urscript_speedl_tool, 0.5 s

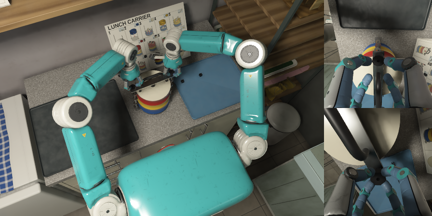R 46 943 645, -1 100 1, 71 0 70, 21, tips 0 -16 122, 17 0 122, 0 18 122, -17 0 122. L -129 908 563, 0 100 0, -94 0 34, 34, tips 0 23 123, 23 0 123, 0 -24 123, -23 0 124. Base. Camera 1156, 0 90 44, 100 0 0

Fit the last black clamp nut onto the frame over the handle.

speedl(in_tool([0.001, -0.002, -0.015, 0.01, 0.00, -0.68]), a=5) # right
rq_move(199) # right
set_thumb([0.000, -0.049, 0.024]) # right
set_index([0.065, -0.002, 0.040]) # right
set_middle([0.002, 0.066, 0.037]) # right
set_ring([-0.066, -0.002, 0.037]) # right
speedl(in_tool([0.000, 0.002, 0.020, 0.00, 0.00, -1.46]), a=5) # left
rq_move(186) # left
set_thumb([0.000, 0.000, 0.000]) # left
set_index([0.000, 0.000, 0.000]) # left
set_middle([0.000, 0.000, 0.000]) # left
set_ring([0.000, 0.000, 0.000]) # left
set_base([0.000, 0.000, 0.000])
